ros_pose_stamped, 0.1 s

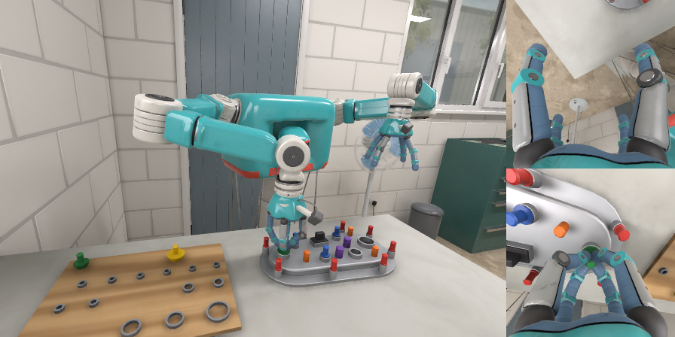R 434 -276 939, 0 1 -100, -72 -70 -1, 5, tips 0 -9 122, 9 0 122, 0 10 122, -10 0 122. L 411 123 1092, 0 0 -100, 0 -100 0, 126, tips 0 73 123, 73 0 123, 0 -73 123, -73 0 123. Base. Camera 812 -593 1253, -83 49 -27, 50 86 4
right_pose: {position: {x: 0.4338, y: -0.2761, z: 0.9388}, orientation: {x: -0.921, y: 0.389, z: 0.002, w: 0.004}}
right_gripper: {position: 0.0053}
right_thumb: {thumb_x: 0.0000, thumb_y: -0.0086, thumb_z: 0.1223}
right_index: {index_x: 0.0091, index_y: 0.0000, index_z: 0.1217}
right_middle: {middle_x: 0.0000, middle_y: 0.0100, middle_z: 0.1223}
right_ring: {ring_x: -0.0096, ring_y: 0.0000, ring_z: 0.1222}
left_pose: {position: {x: 0.4113, y: 0.1230, z: 1.0923}, orientation: {x: 1.000, y: 0.000, z: 0.000, w: 0.001}}
left_gripper: {position: 0.1261}
left_thumb: {thumb_x: 0.0000, thumb_y: 0.0727, thumb_z: 0.1231}
left_index: {index_x: 0.0728, index_y: 0.0000, index_z: 0.1231}
left_middle: {middle_x: 0.0000, middle_y: -0.0728, middle_z: 0.1231}
left_ring: {ring_x: -0.0728, ring_y: 0.0000, ring_z: 0.1231}
base: {forward: 0.0000, left: 0.0000, turn_left: 0.000}

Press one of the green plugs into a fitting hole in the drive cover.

right_pose: {position: {x: 0.4319, y: -0.2782, z: 0.9340}, orientation: {x: -0.921, y: 0.390, z: 0.008, w: -0.001}}
right_gripper: {position: 0.0000}
right_thumb: {thumb_x: 0.0000, thumb_y: -0.0087, thumb_z: 0.1224}
left_pose: {position: {x: 0.4123, y: 0.1220, z: 1.0924}, orientation: {x: 1.000, y: 0.000, z: 0.000, w: 0.000}}
